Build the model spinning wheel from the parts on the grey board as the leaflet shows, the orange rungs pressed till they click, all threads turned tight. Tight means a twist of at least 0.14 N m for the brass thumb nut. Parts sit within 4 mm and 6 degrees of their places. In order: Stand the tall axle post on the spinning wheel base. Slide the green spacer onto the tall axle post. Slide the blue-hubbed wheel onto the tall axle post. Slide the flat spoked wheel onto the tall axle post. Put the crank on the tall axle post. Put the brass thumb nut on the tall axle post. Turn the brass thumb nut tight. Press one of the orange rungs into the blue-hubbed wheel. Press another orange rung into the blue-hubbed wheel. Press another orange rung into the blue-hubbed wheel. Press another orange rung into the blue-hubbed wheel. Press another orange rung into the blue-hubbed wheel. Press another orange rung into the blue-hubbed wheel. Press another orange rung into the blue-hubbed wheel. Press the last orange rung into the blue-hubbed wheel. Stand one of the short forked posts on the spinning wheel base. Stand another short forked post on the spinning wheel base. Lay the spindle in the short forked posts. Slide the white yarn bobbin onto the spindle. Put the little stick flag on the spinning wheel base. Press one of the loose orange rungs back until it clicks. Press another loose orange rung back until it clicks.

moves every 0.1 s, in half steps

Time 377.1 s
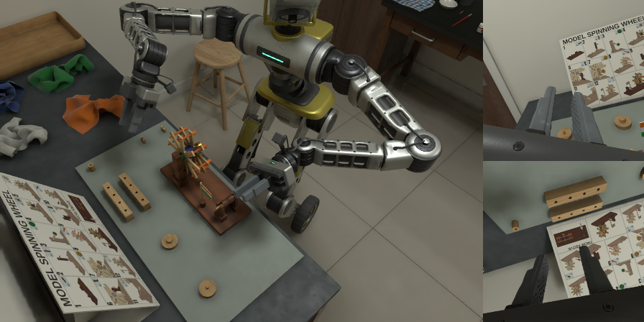C551 R425683427462576448570486430040e419654521 L504677367425499434442549565021e617671398

hold
L498502501
hold
hold
hold
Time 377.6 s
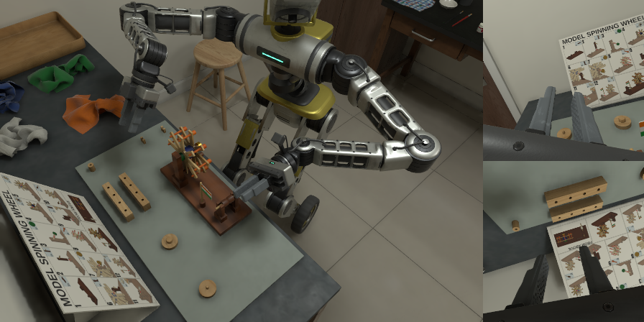C551 R425683427462577448569486429040e419654521 L503677368425499434442550565021e616671398

hold
hold
hold
hold
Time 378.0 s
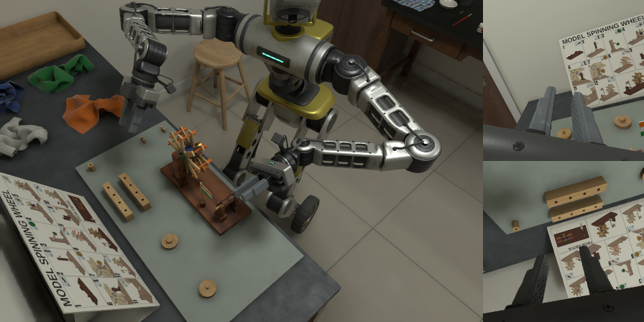C551 R425683427462577448569486429040e419654521 L503677368425499434442550565021e616671398

hold
